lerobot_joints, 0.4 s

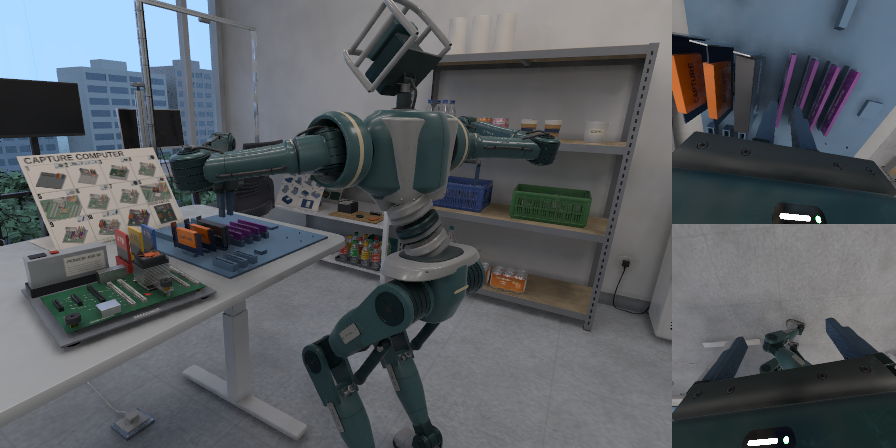R joints 93 135 -79 131 -83 101 -118, 140 -498 167, 1 1 -100, -91 -42 -1, 110. L joints 71 63 -68 107 83 -97 56, 437 314 105, 1 0 -100, 25 -97 0, 20. Torso joints 296. Base. Camera -645 826 413, 72 -64 -28, -66 -75 3
{"right_j1.pos": 93.4, "right_j2.pos": 134.7, "right_j3.pos": -79.2, "right_j4.pos": 131.0, "right_j5.pos": -82.6, "right_j6.pos": 100.8, "right_j7.pos": -118.0, "right_grip.pos": 100, "left_j1.pos": 71.0, "left_j2.pos": 63.4, "left_j3.pos": -67.8, "left_j4.pos": 107.2, "left_j5.pos": 83.2, "left_j6.pos": -96.8, "left_j7.pos": 56.1, "left_grip.pos": 18, "t1.pos": 296.4, "forward.pos": 0.0, "left.pos": 0.0, "turn_left.pos": 0.0}

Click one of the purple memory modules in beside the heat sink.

{"right_j1.pos": 93.4, "right_j2.pos": 134.7, "right_j3.pos": -79.2, "right_j4.pos": 131.0, "right_j5.pos": -82.6, "right_j6.pos": 100.8, "right_j7.pos": -118.0, "right_grip.pos": 100, "left_j1.pos": 66.2, "left_j2.pos": 63.5, "left_j3.pos": -69.6, "left_j4.pos": 106.6, "left_j5.pos": 79.0, "left_j6.pos": -91.1, "left_j7.pos": 55.5, "left_grip.pos": 18, "t1.pos": 296.4, "forward.pos": 0.0, "left.pos": 0.0, "turn_left.pos": 0.0}
